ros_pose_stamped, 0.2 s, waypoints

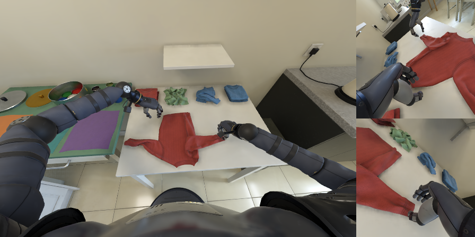R 453 -284 48, 0 0 -100, 100 5 0, 37, tips 15 21 124, 21 73 125, 4 73 125, -13 74 122, -27 76 109. L 563 107 114, 0 -1 -100, -7 100 -1, 31, tips 15 -24 124, 21 -70 125, 4 -70 125, -12 -70 122, -28 -72 109. Base. Camera 124 -5 662, 60 -4 -80, -7 -100 0
right_pose: {position: {x: 0.4535, y: -0.2844, z: 0.0484}, orientation: {x: 0.687, y: 0.726, z: 0.001, w: 0.000}}
right_gripper: {position: 0.0373}
right_thumb: {thumb_x: 0.0150, thumb_y: 0.0207, thumb_z: 0.1240}
right_index: {index_x: 0.0210, index_y: 0.0731, index_z: 0.1250}
right_middle: {middle_x: 0.0040, middle_y: 0.0731, middle_z: 0.1249}
right_ring: {ring_x: -0.0127, ring_y: 0.0739, ring_z: 0.1218}
right_little: {little_x: -0.0275, little_y: 0.0758, little_z: 0.1094}
left_pose: {position: {x: 0.5627, y: 0.1065, z: 0.1143}, orientation: {x: 0.037, y: -0.999, z: 0.003, w: 0.000}}
left_gripper: {position: 0.0311}
left_thumb: {thumb_x: 0.0151, thumb_y: -0.0239, thumb_z: 0.1243}
left_index: {index_x: 0.0211, index_y: -0.0702, index_z: 0.1251}
left_middle: {middle_x: 0.0044, middle_y: -0.0698, middle_z: 0.1255}
left_ring: {ring_x: -0.0123, ring_y: -0.0704, ring_z: 0.1220}
left_little: {little_x: -0.0280, little_y: -0.0721, little_z: 0.1092}
base: {forward: 0.0000, left: 0.0000, turn_left: 0.000}

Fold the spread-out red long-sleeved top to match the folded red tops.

right_pose: {position: {x: 0.4539, y: -0.2844, z: 0.0487}, orientation: {x: 0.688, y: 0.726, z: 0.000, w: -0.001}}
right_gripper: {position: 0.0372}
right_thumb: {thumb_x: 0.0151, thumb_y: 0.0206, thumb_z: 0.1240}
right_index: {index_x: 0.0209, index_y: 0.0732, index_z: 0.1250}
right_ring: {ring_x: -0.0127, ring_y: 0.0740, ring_z: 0.1218}
right_little: {little_x: -0.0274, little_y: 0.0760, little_z: 0.1094}
left_pose: {position: {x: 0.5619, y: 0.1065, z: 0.1138}, orientation: {x: 0.035, y: -0.999, z: 0.000, w: 0.000}}
left_gripper: {position: 0.0308}
left_thumb: {thumb_x: 0.0153, thumb_y: -0.0241, thumb_z: 0.1243}
left_ring: {ring_x: -0.0122, ring_y: -0.0705, ring_z: 0.1219}
left_little: {little_x: -0.0280, little_y: -0.0723, little_z: 0.1092}
